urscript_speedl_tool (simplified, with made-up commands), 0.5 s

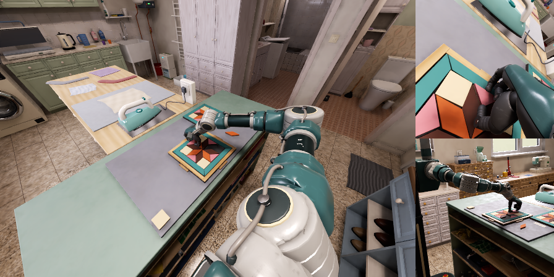R -81 546 522, 1 100 -1, -77 1 64, 17, tips 17 25 107, 17 67 108, 6 45 63, -10 43 56, -22 42 51. Base. Head -48 44. Camera 574, 0 70 72, 100 0 0

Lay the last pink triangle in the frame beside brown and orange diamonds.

speedl(in_tool([-0.002, -0.001, -0.002, 0.00, 0.00, 0.00]), a=5)
rq_move(205)
set_thumb([0.001, -0.012, 0.004])
set_index([-0.003, 0.017, 0.004])
set_middle([0.000, 0.000, 0.000])
set_ring([0.000, 0.000, 0.000])
set_little([0.000, 0.000, 0.000])
set_base([0.000, 0.000, 0.000])
set_head([0.00, 0.00])
